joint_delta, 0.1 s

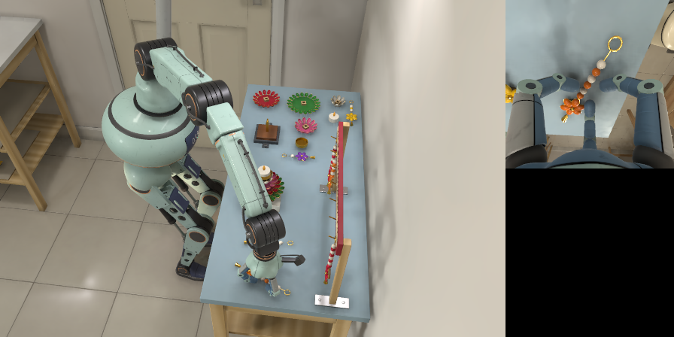R joints 50 66 49 7 60 57, 408 -526 9, 0 1 -100, -36 -93 -1, 33, tips 0 -25 133, 21 12 133, -21 12 133. Torso joints 273. Base. Camera 507 -1154 1145, -14 67 -73, 98 19 -1

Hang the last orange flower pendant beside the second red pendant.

R499513495501492500501t500500500i500500500m500500500
